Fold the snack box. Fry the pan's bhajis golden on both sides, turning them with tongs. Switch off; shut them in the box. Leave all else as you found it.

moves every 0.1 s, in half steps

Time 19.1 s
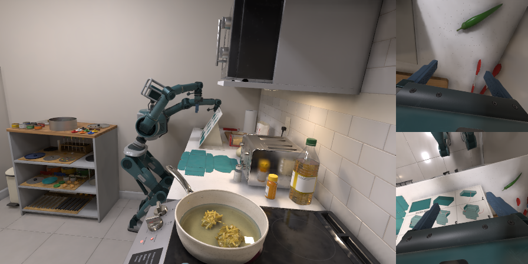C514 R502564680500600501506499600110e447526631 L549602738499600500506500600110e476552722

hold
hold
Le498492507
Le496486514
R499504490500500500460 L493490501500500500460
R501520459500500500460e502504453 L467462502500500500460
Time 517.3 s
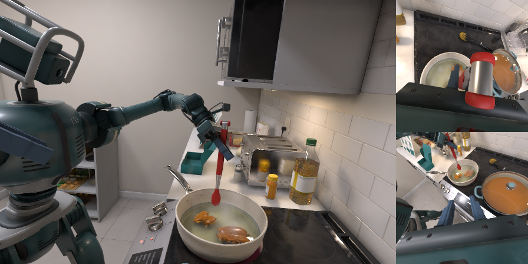C514 R450529313555561557572500431036e355528265 L528558394559569458461479410013e468525489

L455478457529496488500e512446444
L471488473517498493495
L488494489507500496500
L500500500
hold
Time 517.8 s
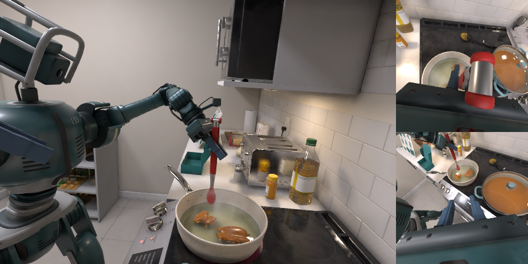C514 R450529313555561557572500431036e355528265 L523555389564570467461492408013e469518480

L500500500
hold
hold
hold
hold
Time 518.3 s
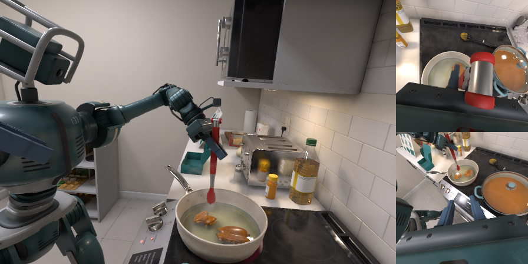C514 R450529313555561557572500431036e355528265 L523555389563570467461491408013e469518481

hold
hold
hold
hold
hold
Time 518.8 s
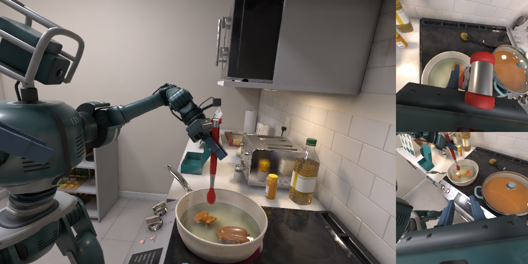C514 R450529313555561557572500431036e355528265 L523555389563570467461491408013e469518481

hold
hold
hold
hold
hold
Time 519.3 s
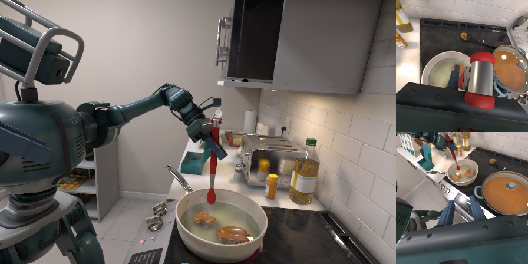C514 R450529313555561557572500431036e355528265 L523556389563570467461491408013e469518481

hold
hold
hold
hold
hold
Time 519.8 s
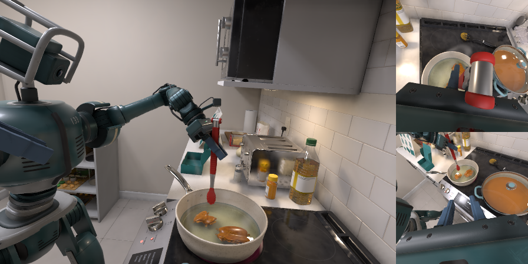C514 R450529313555561557572500431036e355528265 L523555389563570467461491408013e469518481

hold
hold
hold
hold
hold
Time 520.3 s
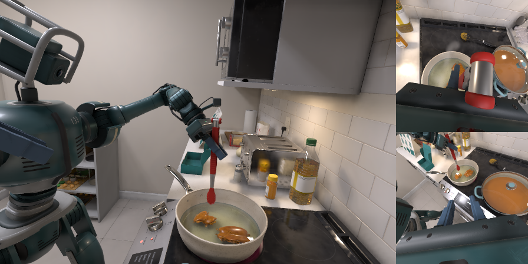C514 R450529313555561557572500431036e355528265 L523555389563570467461491408013e469518481

hold
hold
hold
hold
hold
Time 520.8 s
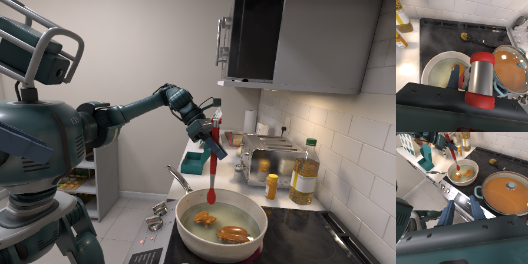C514 R450529313555561557572500431036e355528265 L523555389563570467461491408013e469518481

hold
hold
hold
hold
hold
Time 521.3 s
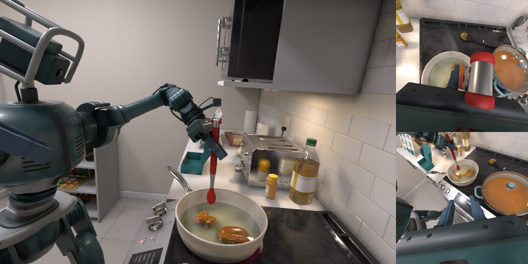C514 R450529313555561557572500431036e355528265 L523555389563570467461491408013e469518481

hold
hold
hold
hold
hold
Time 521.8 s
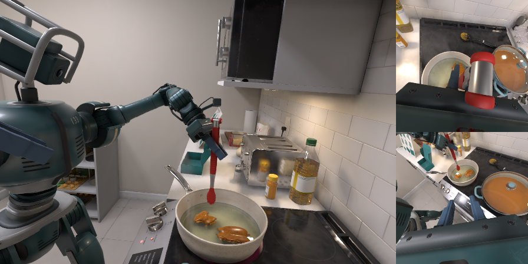C514 R450529313555561557572500431036e355528265 L523555389563570467461491408013e469518481

hold
hold
hold
hold
hold
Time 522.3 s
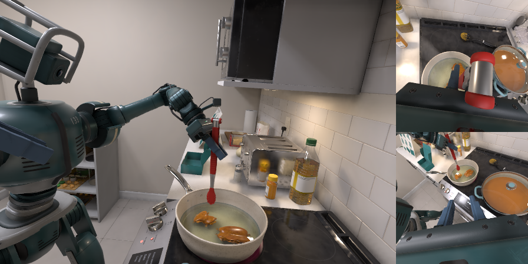C514 R450529313555561557572500431036e355528265 L523555389563570467461491408013e469518481

hold
hold
hold
hold
hold
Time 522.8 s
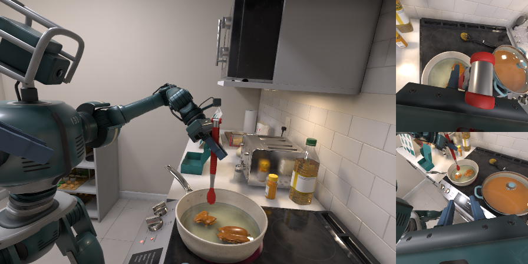C514 R450529313555561557572500431036e355528265 L523555389563570467461491408013e469518481

hold
hold
hold
hold
hold
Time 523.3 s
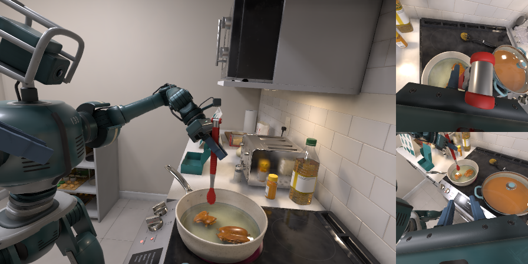C514 R450529313555561557572500431036e355528265 L523555389563570467461491408013e469518481

hold
hold
hold
hold
hold
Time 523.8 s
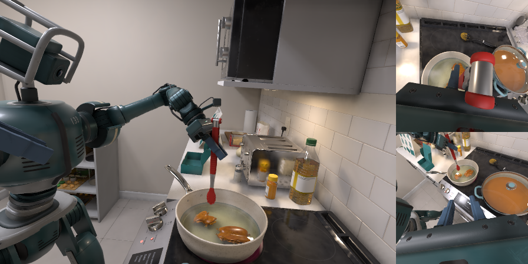C514 R450529313555561557572500431036e355528265 L523555389563570467461491408013e469518481

hold
hold
hold
hold
hold
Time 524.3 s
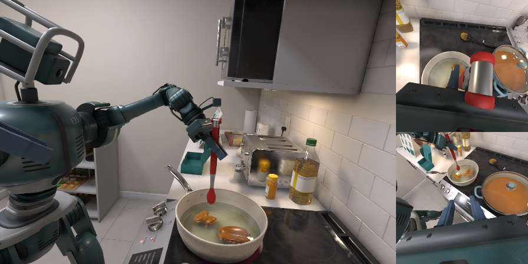C514 R450529313555561557572500431036e355528265 L523556389563570467461491408013e469518481

hold
hold
hold
hold
hold
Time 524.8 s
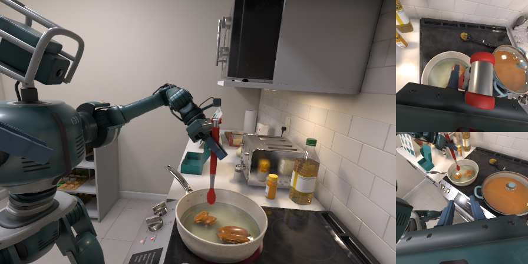C514 R450529313555561557572500431036e355528265 L523555389563570467461491408013e469518481

hold
hold
hold
hold
hold
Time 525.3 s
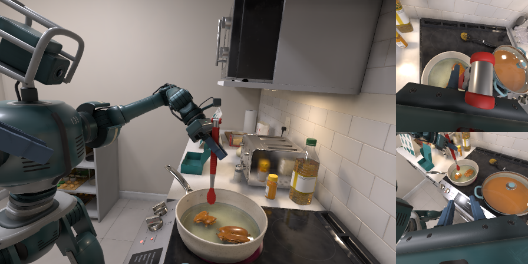C514 R450529313555561557572500431036e355528265 L523555389563570467461491408013e469518481

hold
hold
hold
hold
hold
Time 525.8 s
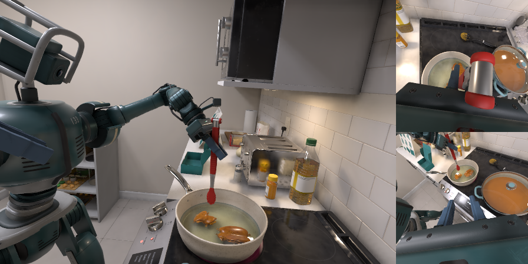C514 R450529313555561557572500431036e355528265 L523555389563570467461491408013e469518481

hold
hold
hold
hold
hold
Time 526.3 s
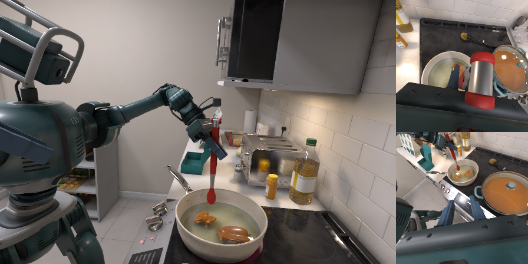C514 R450529313555561557572500431036e355528265 L523555389563570467461491408013e469518481

hold
hold
hold
hold
hold
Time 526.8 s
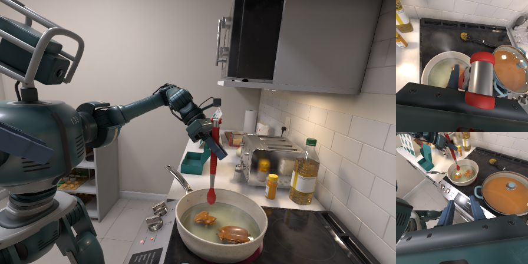C514 R450529313555561557572500431036e355528265 L523555389563570467461491408013e469518481

hold
hold
hold
hold
hold
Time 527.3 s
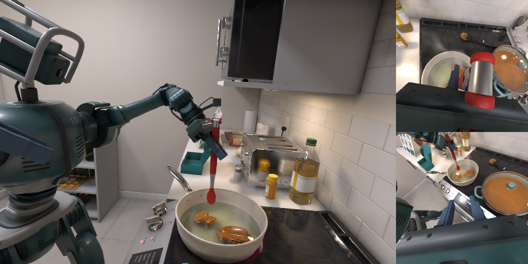C514 R450529313555561557572500431036e355528265 L523555389563570467461491408013e469518481

hold
hold
hold
hold
hold
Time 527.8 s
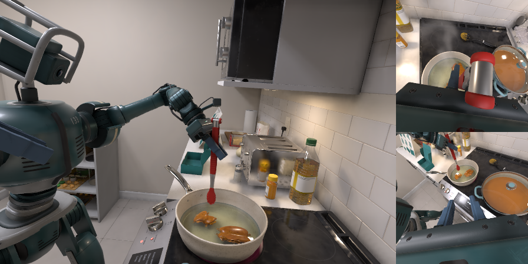C514 R450529313555561557572500431036e355528265 L523555389563570467461491408013e469518481

hold
hold
hold
hold
hold
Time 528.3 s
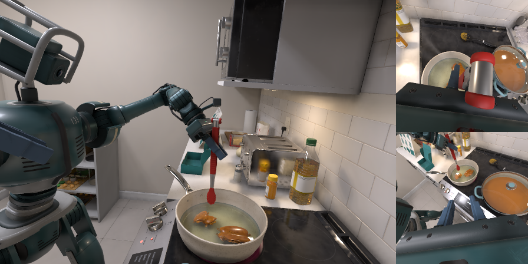C514 R450529313555561557572500431036e355528265 L523555389563570467461491408013e469518481

hold
hold
hold
hold
hold
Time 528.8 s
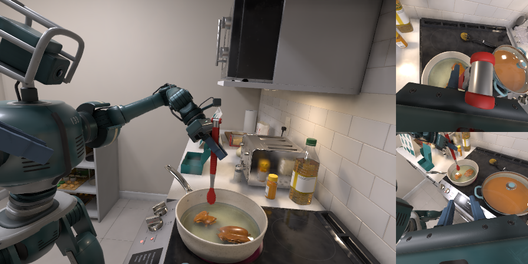C514 R450529313555561557572500431036e355528265 L523555389563570467461491408013e469518481

hold
hold
hold
hold
hold
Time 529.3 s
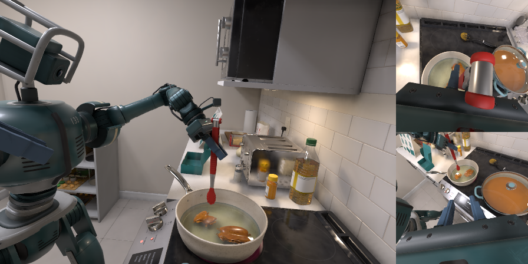C514 R450529313555561557572500431036e355528265 L523555389563570467461491408013e469518481

hold
hold
hold
hold
hold
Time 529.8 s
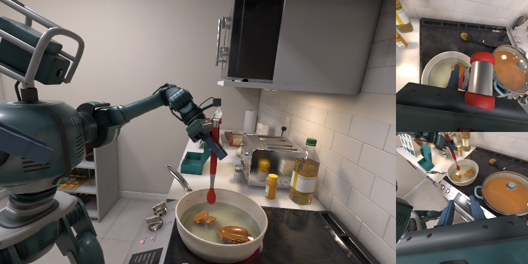C514 R450529313555561557572500431036e355528265 L523555389563570467461491408013e469518481

hold
hold
hold
hold
hold
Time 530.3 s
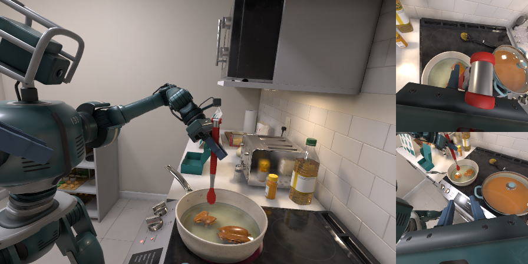C514 R450529313555561557572500431036e355528265 L523555389563570467461491408013e469518481

hold
hold
hold
hold
hold
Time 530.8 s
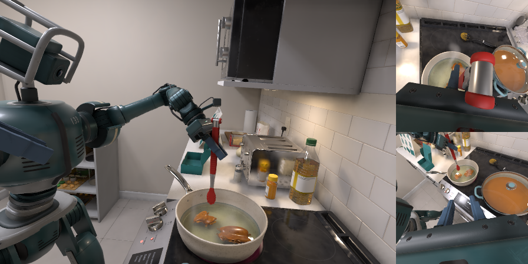C514 R450529313555561557572500431036e355528265 L523555389563570467461491408013e469518481

hold
hold
hold
hold
hold
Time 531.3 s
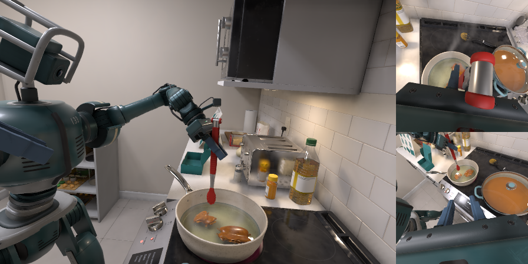C514 R450529313555561557572500431036e355528265 L523555389563570467461491408013e469518481

hold
hold
hold
hold
hold
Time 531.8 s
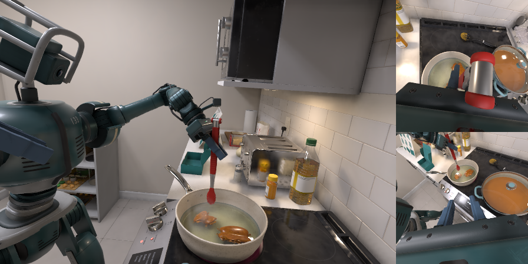C514 R450529313555561557572500431036e355528265 L523555389563570467461491408013e469518481

hold
hold
hold
hold
hold
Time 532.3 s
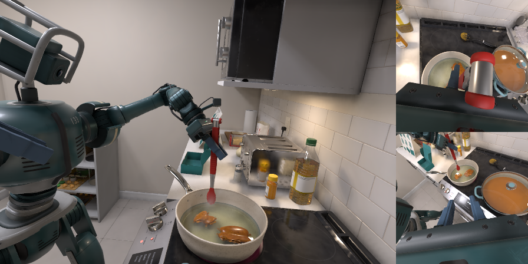C514 R450529313555561557572500431036e355528265 L523555389563570467461491408013e469518481

hold
hold
hold
hold
hold
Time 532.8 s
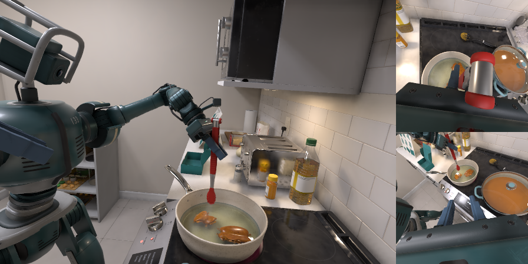C514 R450529313555561557572500431036e355528265 L523555389563570467461491408013e469518481

hold
hold
hold
hold
hold
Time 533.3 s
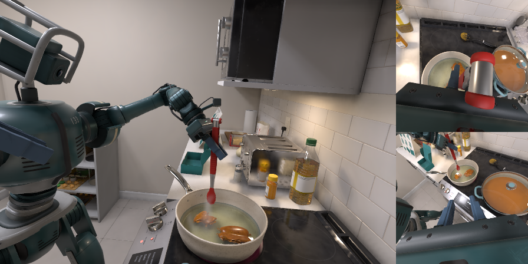C514 R450529313555561557572500431036e355528265 L523555389563570467461491408013e469518481

hold
hold
hold
hold
hold
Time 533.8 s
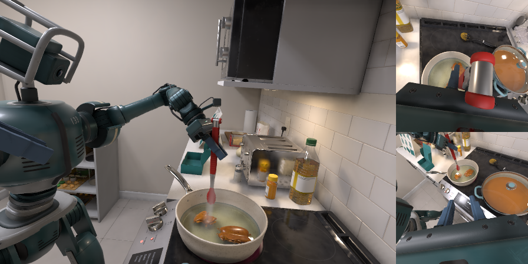C514 R450529313555561557572500431036e355528265 L523555389563570467461491408013e469518481

hold
hold
hold
hold
hold
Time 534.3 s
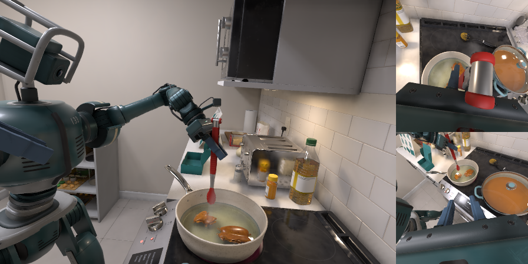C514 R450529313555561557572500431036e355528265 L523555389563570467461491408013e469518481

hold
hold
hold
hold
hold
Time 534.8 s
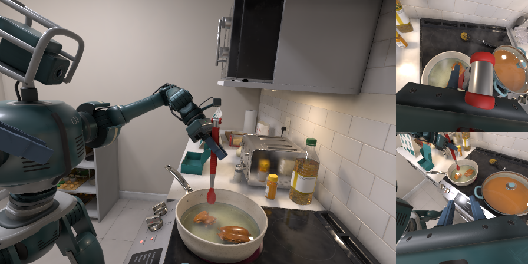C514 R450529313555561557572500431036e355528265 L523555389563570467461491408013e469518481

hold
hold
hold
hold
hold
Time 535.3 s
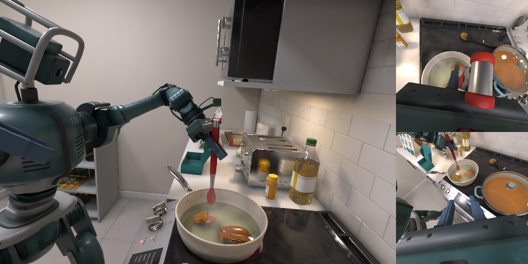C514 R450529313555561557572500431036e355528265 L523555389563570467461491408013e469518481

hold
hold
hold
hold
hold
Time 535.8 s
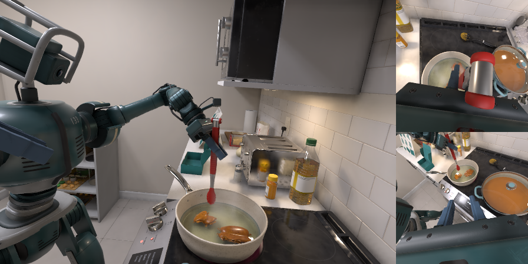C514 R450529313555561557572500431036e355528265 L523555389563570467461491408013e469518481

hold
hold
hold
hold
hold
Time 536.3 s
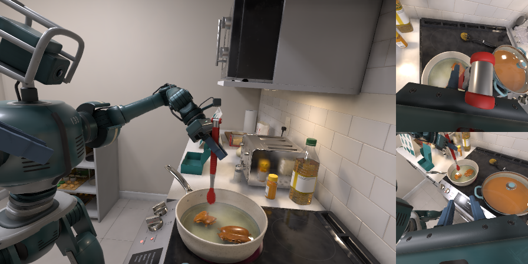C514 R450529313555561557572500431036e355528265 L523555389563570467461491408013e469518481

hold
hold
hold
hold
hold
